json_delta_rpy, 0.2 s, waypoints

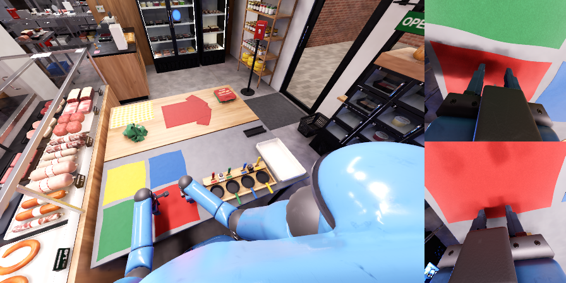R 429 -11 33, 0 0 -100, 100 -4 0, 43. L 437 192 32, 0 0 -100, 100 -4 0, 43. Base. Camera 102 -28 938, 60 -23 -77, -36 -93 0

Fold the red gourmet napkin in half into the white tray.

{"right": {"position": {"x": 0.0, "y": -0.1, "z": 0.0}}, "left": {"position": {"x": 0.1, "y": 0.0, "z": -0.3}, "rotation": {"roll": 0.0, "pitch": 0.0, "yaw": 0.5}}, "base": {"forward": -0.1, "left": 0.1, "turn_left": 0.0}}
